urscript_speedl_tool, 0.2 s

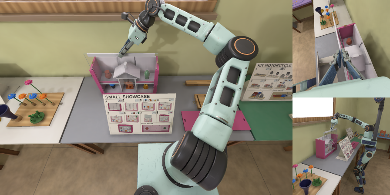R -138 407 566, -63 78 1, 0 0 100, 4. Base. Camera 810, 0 83 56, 100 0 0

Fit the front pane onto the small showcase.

speedl(in_tool([-0.082, -0.002, 0.100, 0.00, 0.00, 0.00]), a=5)
rq_move(255)
set_base([0.000, 0.000, 0.00])
